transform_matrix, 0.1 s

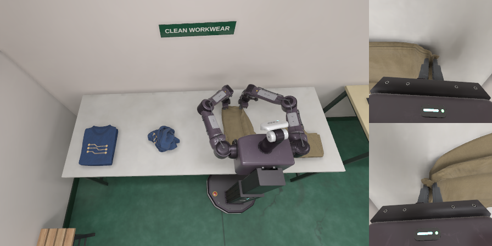R 584 -28 60, 0 8 -100, -100 -1 0, 8. L 584 112 60, 0 -12 -99, 100 0 0, 8. Base. Camera -284 409 1554, 44 4 -90, -1 -100 -4
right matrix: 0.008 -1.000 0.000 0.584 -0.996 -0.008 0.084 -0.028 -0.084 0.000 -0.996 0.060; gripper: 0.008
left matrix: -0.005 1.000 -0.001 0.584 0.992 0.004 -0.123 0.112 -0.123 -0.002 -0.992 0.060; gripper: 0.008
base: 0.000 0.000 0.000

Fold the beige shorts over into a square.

right matrix: 0.007 -1.000 0.002 0.581 -0.997 -0.006 0.081 -0.029 -0.081 -0.003 -0.997 0.062; gripper: 0.007
left matrix: -0.003 1.000 -0.001 0.581 0.993 0.002 -0.121 0.112 -0.121 -0.001 -0.993 0.061; gripper: 0.004
base: -0.002 0.000 0.000
